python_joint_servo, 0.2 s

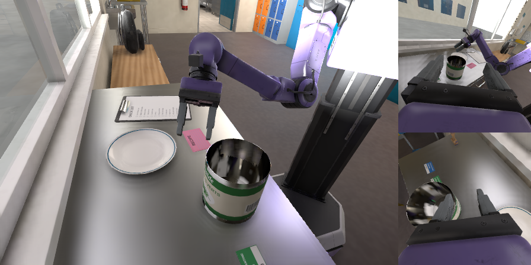R joints 34 -9 -136 102 -28 119 -102, 594 -403 968, 70 24 -67, 38 -92 6, 56. L joints 116 41 43 93 55 -62 77, 541 47 1115, 2 -100 -7, -100 -2 5, 94. Torso joints 785. Camera 932 -225 1257, -72 -35 -60, -47 88 5
right.servo_j([0.592, -0.162, -2.378, 1.775, -0.490, 2.071, -1.787])
right.gripper.move(0.056)
left.servo_j([2.020, 0.716, 0.755, 1.631, 0.956, -1.086, 1.336])
left.gripper.move(0.094)
torso.move(0.785)

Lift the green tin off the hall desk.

right.servo_j([0.590, -0.226, -2.367, 1.713, -0.435, 2.022, -1.806])
left.servo_j([2.020, 0.715, 0.755, 1.630, 0.956, -1.085, 1.336])
